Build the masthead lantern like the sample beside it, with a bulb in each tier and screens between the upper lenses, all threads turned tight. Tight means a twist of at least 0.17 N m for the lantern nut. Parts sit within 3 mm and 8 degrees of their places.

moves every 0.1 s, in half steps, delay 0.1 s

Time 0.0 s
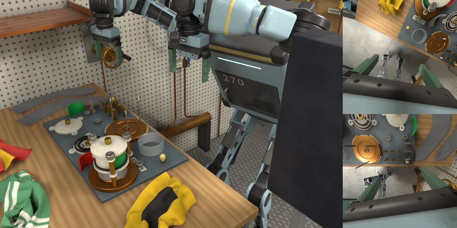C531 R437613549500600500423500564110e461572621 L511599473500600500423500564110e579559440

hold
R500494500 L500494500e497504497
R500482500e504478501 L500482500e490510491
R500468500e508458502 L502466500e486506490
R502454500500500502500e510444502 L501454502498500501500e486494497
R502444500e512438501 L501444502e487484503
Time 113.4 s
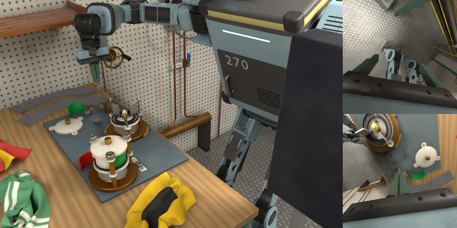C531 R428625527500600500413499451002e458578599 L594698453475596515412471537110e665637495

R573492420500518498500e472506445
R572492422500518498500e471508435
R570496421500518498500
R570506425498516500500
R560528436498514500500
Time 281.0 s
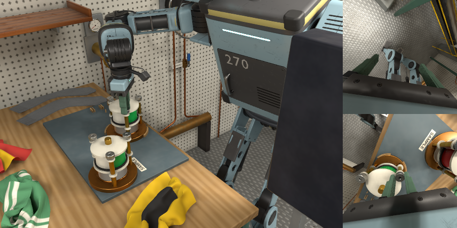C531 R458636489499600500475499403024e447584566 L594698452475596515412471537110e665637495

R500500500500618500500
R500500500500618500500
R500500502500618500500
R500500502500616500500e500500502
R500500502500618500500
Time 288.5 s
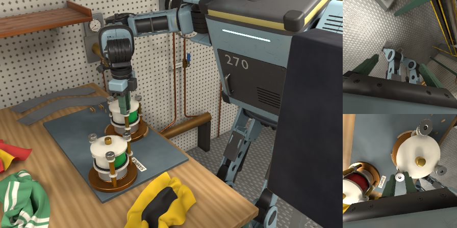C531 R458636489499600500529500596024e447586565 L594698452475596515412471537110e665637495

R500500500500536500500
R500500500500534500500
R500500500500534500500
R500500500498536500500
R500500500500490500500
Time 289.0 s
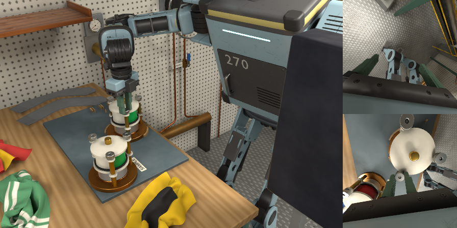C531 R458636489499600500557500582024e447587565 L594698452475596515412471537110e665637495

hold
hold
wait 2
R500500500500498500511
hold
R500500500500500500500
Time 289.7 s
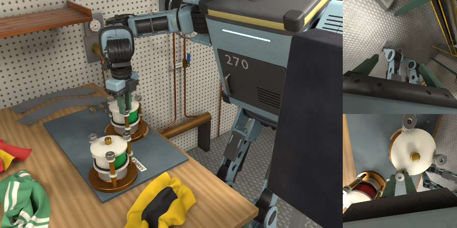C531 R458636489499600500551500586024e447587565 L594698452475596515412471537110e665637495

hold
R500494500
R500482500
R502462500
R508438501
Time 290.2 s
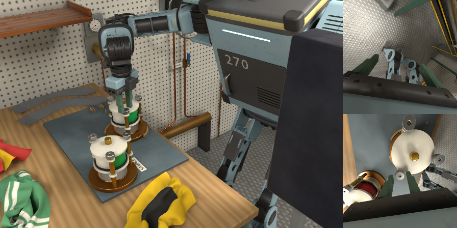C531 R458634489499600500551500586034e447587565 L594698452475596515412471537110e665637495

R518424503
R540424506e496466489
R557432510500500500536
R563440513
R557452512e498468486
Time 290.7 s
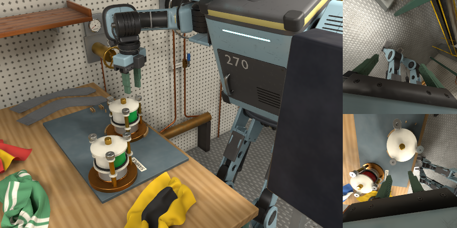C531 R468615491499600500551501586051e446579563 L594698452475596515412471537110e665637495

R539468508e499466492
R522482503e501474494
R510494501
hold
R500500500
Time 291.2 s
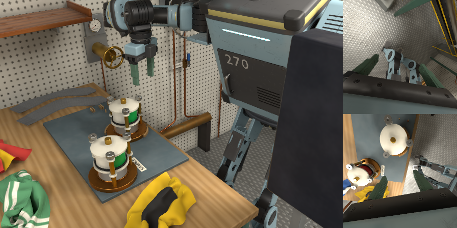C531 R475609493499600500551501586070e446573561 L594698452475596515412471537110e665637495

hold
hold
hold
hold
hold
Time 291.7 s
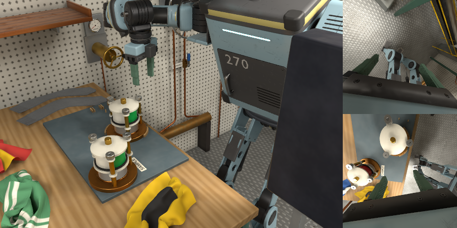C531 R475609493499600500551501586070e446573561 L594698452475596515412471537110e665637495

hold
hold
hold
hold
hold
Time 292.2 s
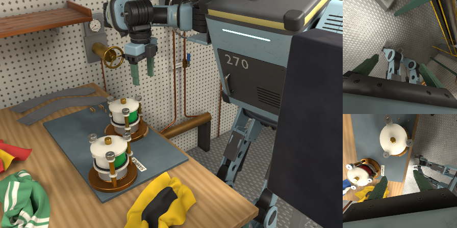C531 R475609493499600500551501586070e446573561 L594698453475596515412471537110e665637495

done
